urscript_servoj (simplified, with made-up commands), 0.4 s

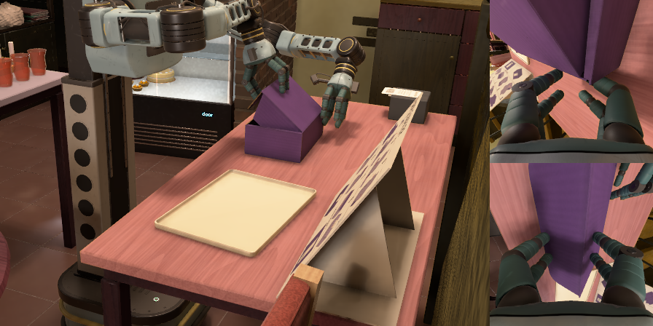R joints 96 22 -89 114 74 -91 91, 437 -9 928, 38 0 -93, 93 1 38, 60, tips 18 -38 131, 19 38 131, -19 38 132, -19 -39 131. L joints 61 26 -54 60 99 -78 -69, 585 80 845, -3 -71 -70, -1 71 -71, 24, tips 19 20 131, 19 -20 131, -19 -20 131, -19 20 131. Torso joints 611. Base. Camera 924 -1469 1366, -33 86 -39, 93 37 3
right: servoj([1.6732, 0.3912, -1.5543, 1.9915, 1.2918, -1.5917, 1.5802])
right: rq_move(119)
right: set_thumb([0.018, -0.038, 0.131])
right: set_index([0.019, 0.038, 0.131])
right: set_middle([-0.019, 0.038, 0.132])
right: set_ring([-0.019, -0.039, 0.131])
left: servoj([1.0726, 0.4619, -0.9421, 1.0456, 1.7331, -1.3672, -1.2030])
left: rq_move(201)
left: set_thumb([0.019, 0.020, 0.131])
left: set_index([0.019, -0.020, 0.131])
left: set_middle([-0.019, -0.020, 0.131])
left: set_ring([-0.019, 0.020, 0.131])
set_torso([0.611])
set_base([0.000, 0.000, 0.0000])

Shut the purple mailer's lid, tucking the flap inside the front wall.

right: servoj([1.6405, 0.3678, -1.5611, 1.8123, 1.3793, -1.5531, 1.4341])
right: rq_move(123)
right: set_thumb([0.018, -0.038, 0.132])
right: set_index([0.019, 0.036, 0.132])
right: set_middle([-0.019, 0.037, 0.131])
right: set_ring([-0.019, -0.038, 0.131])
left: servoj([1.0714, 0.4638, -0.9418, 1.0494, 1.7323, -1.3667, -1.2009])
left: rq_move(200)
left: set_thumb([0.018, 0.020, 0.131])
left: set_middle([-0.019, -0.019, 0.131])
set_base([0.000, 0.000, 0.0001])
